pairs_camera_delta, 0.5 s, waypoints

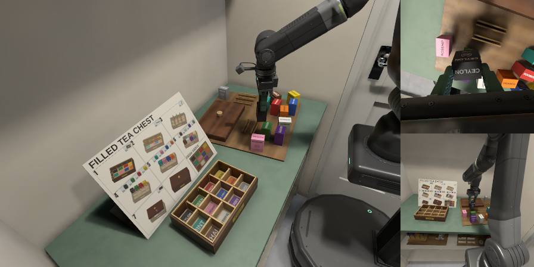R 239 -114 846, 11 76 65, 10 -65 75, 48. Base. Camera 667, -11 -76 -64

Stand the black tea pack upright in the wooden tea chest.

position x=-95 y=+77 z=-80 rotation rx=-5.7 ry=-35.1 rz=-29.5 grip=-10 | base forward=+0 left=-1 turn_left=+0.0
